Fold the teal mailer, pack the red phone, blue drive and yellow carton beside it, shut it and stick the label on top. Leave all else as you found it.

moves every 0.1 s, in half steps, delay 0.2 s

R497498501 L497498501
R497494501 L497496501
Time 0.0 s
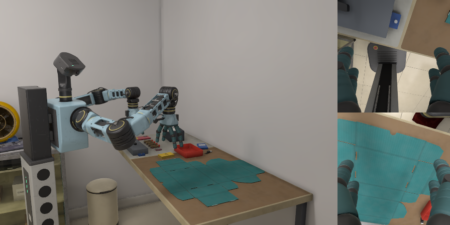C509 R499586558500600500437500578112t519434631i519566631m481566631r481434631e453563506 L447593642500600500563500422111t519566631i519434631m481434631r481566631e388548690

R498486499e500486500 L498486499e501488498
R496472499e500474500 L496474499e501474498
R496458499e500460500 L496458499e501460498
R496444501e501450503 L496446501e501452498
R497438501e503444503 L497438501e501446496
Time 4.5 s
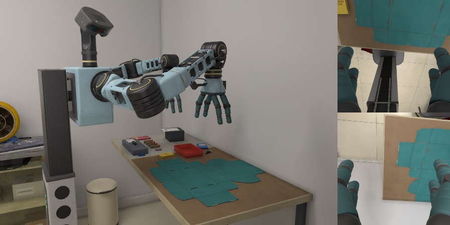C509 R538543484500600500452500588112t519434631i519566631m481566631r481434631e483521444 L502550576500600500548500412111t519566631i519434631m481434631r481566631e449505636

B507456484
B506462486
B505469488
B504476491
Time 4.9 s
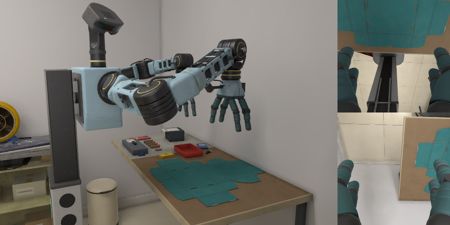C509 R548543461500600500456500590112t519434631i519566631m481566631r481434631e491521423 L516550554500600500544500410111t519566631i519434631m481434631r481566631e467505617

B503483494
B502490497
hold
hold
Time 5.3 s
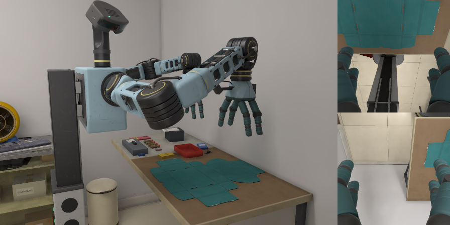C509 R551543450500600500458500591112t519434631i519566631m481566631r481434631e494520412 L522550544500600500541500409111t519566631i519434631m481434631r481566631e476505606

hold
hold
hold
hold
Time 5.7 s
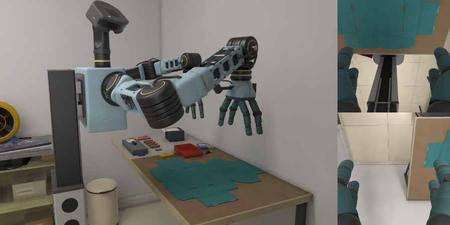C509 R551543450500600500458500591112t519434631i519566631m481566631r481434631e494521411 L522550545500600500541500409111t519566631i519434631m481434631r481566631e477505605

Lt500504498i500496498m500496498r500504498
Lt500513493i500487493m500487493r500513493
Lt500522487i500478487m500478487r500522487
Lt500524484i500476484m500476484r500524484
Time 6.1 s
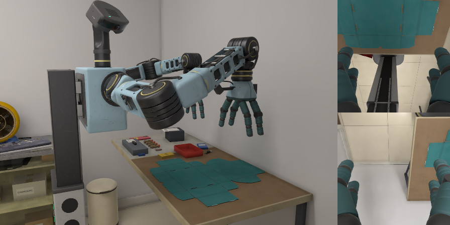C509 R552543449500600500459500591112t519434631i519566631m481566631r481434631e494521411 L523550544500600500541500409111t519568630i519432630m481432630r481568630e477505605

Li500482487m500482487r500518487
hold
Li500495496m500495496
Lt500501499r500502498
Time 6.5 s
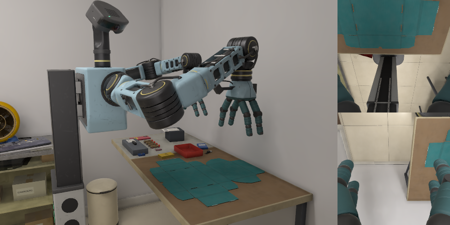C509 R552543450500600500459500591112t519434631i519566631m481566631r481434631e494521411 L523550544500600500541500409111t519593614i519409616m481409616r481591615e477505605

hold
Rt500496498i500504498m500504498r500496498
Rt500486493i500514493m500514493r500486493
Rt500478487i500523487m500523487r500477487
Rt500476484i500525484m500525484r500475484
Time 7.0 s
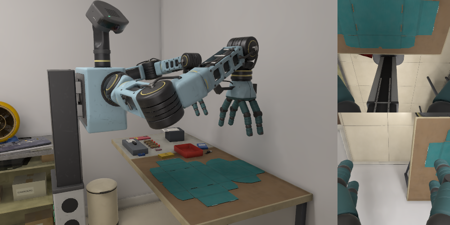C509 R552543450500600500459500591112t519432630i519567630m481567630r481433630e494521411 L523550544500600500541500409111t519594613i519405613m481405613r481593614e477505605

Ri500518486m500518486r500482486
hold
Rt500497497i500504496m500504496r500496496
hold
